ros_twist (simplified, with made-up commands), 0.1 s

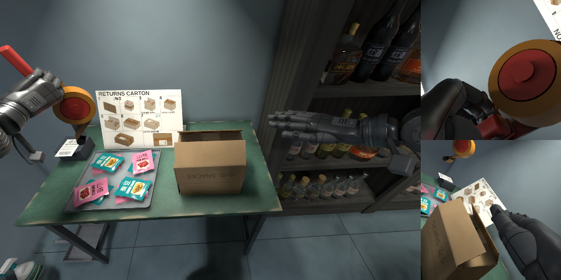R 408 -210 1125, 21 29 -93, 53 77 36, 28, tips 55 104 74, 26 141 101, 4 153 102, -17 145 97, -40 123 85. L 527 485 1224, 79 61 -6, -61 77 -20, 16, tips 16 -30 124, 25 -60 125, 5 -60 125, -12 -60 121, -26 -61 109. Base. Head 2 43. Camera 75 4 1467, 72 3 -69, 4 -100 0

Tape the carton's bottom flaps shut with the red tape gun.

right_twist: {linear: {x: 0.133, y: 0.130, z: -0.119}, angular: {x: 0.06, y: -0.04, z: -0.27}}
right_gripper: {position: 0.028}
right_thumb: {thumb_x: 0.000, thumb_y: 0.000, thumb_z: 0.000}
right_index: {index_x: 0.000, index_y: 0.000, index_z: 0.000}
right_middle: {middle_x: 0.000, middle_y: 0.000, middle_z: 0.000}
right_ring: {ring_x: 0.000, ring_y: 0.000, ring_z: 0.000}
right_little: {little_x: -0.010, little_y: 0.011, little_z: -0.011}
left_twist: {linear: {x: 0.024, y: -0.177, z: 0.004}, angular: {x: -0.44, y: -0.23, z: -0.53}}
left_gripper: {position: 0.001}
left_thumb: {thumb_x: 0.000, thumb_y: 0.000, thumb_z: 0.000}
left_index: {index_x: 0.000, index_y: 0.000, index_z: 0.000}
left_middle: {middle_x: 0.000, middle_y: 0.000, middle_z: 0.000}
left_ring: {ring_x: 0.000, ring_y: 0.000, ring_z: 0.000}
left_little: {little_x: 0.000, little_y: 0.000, little_z: 0.000}
cmd_vel: {linear: {x: 0.000, y: 0.000}, angular: {z: 0.00}}
head: {pan: 0.00, tilt: 0.00}
